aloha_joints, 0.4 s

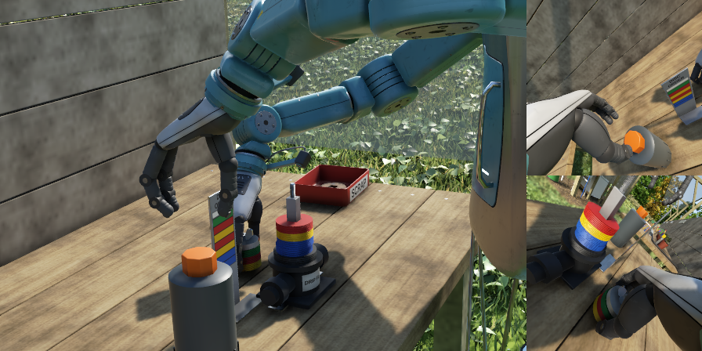R joints 53 25 -62 77 74 -55 -40, 506 -65 26, 0 1 -100, 25 97 1, 49, tips 15 13 124, 21 77 125, 4 77 125. L joints 117 58 -119 122 58 -56 69, 493 232 224, 0 0 -100, -99 14 0, 52, tips 15 -13 124, 21 -80 126, 4 -80 125. Torso joints 322. Base. Camera 264 1024 509, 17 -94 -30, -98 -17 -5
[2.037, 1.008, -2.073, 2.129, 1.004, -0.982, 1.197, 0.55, 0.015, -0.013, 0.124, 0.021, -0.080, 0.126, 0.004, -0.080, 0.125, 0.923, 0.437, -1.080, 1.339, 1.299, -0.968, -0.707, 0.52, 0.015, 0.013, 0.124, 0.021, 0.077, 0.125, 0.004, 0.077, 0.125, 0.322, 0.000, 0.000, 0.000]

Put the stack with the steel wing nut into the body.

[2.037, 1.008, -2.073, 2.130, 1.003, -0.982, 1.197, 0.54, 0.015, -0.013, 0.124, 0.021, -0.080, 0.126, 0.004, -0.080, 0.125, 1.010, 0.502, -1.060, 1.570, 1.284, -1.093, -0.495, 0.36, 0.015, 0.024, 0.123, 0.021, 0.071, 0.124, 0.004, 0.073, 0.125, 0.322, 0.000, 0.000, 0.000]
